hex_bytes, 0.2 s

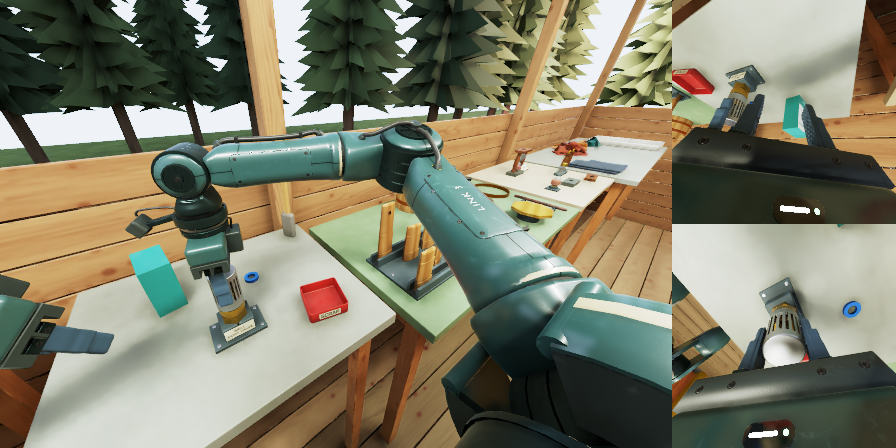R -194 297 295, 0 100 0, -38 0 92, 45. L -297 244 157, 0 88 48, -100 0 -1, 53. Base. Camera 1205, 0 50 87, 100 0 0

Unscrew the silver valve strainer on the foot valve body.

8018048007FD80075FACB80080080080080080083D800800800
